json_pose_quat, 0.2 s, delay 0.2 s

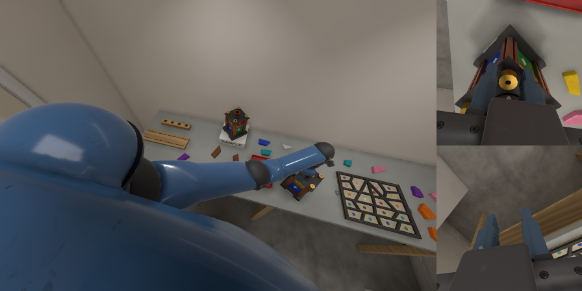R 273 -722 221, 0 0 -100, 13 99 0, 32. L 564 -168 174, -1 0 -100, 96 26 -1, 31. Base. Camera 91 36 891, 48 28 -83, 51 -86 0
{"right": {"position": [0.273, -0.722, 0.221], "rotation": [0.002, 0.068, 0.998, 0.001], "gripper": 0.032}, "left": {"position": [0.564, -0.168, 0.174], "rotation": [0.002, -0.607, -0.795, 0.003], "gripper": 0.031}, "base": [0.000, 0.000, 0.000]}

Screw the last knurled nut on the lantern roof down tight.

{"left": {"rotation": [0.001, -0.547, -0.837, 0.001], "gripper": 0.000}}
